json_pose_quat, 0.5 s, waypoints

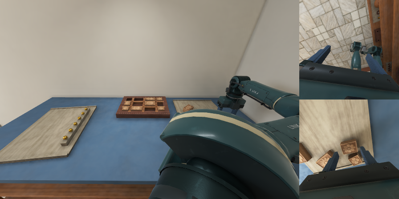R -30 -716 78, 0 1 -100, -88 -47 0, 67. L 300 280 148, 1 1 -100, 0 -100 -1, 110. Base. Head -57 30. Camera 78 -76 466, 47 -73 -50, -84 -54 0
{"right": {"position": [-0.030, -0.716, 0.078], "rotation": [0.002, -0.858, 0.514, 0.002], "gripper": 0.067}, "left": {"position": [0.300, 0.280, 0.148], "rotation": [0.003, -1.000, 0.000, -0.004], "gripper": 0.110}, "base": [0.000, 0.000, 0.000], "head": [-0.999, 0.522]}

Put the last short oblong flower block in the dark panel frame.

{"right": {"position": [-0.030, -0.715, 0.044], "rotation": [0.001, -0.858, 0.514, 0.003]}, "head": [-0.996, 0.520]}
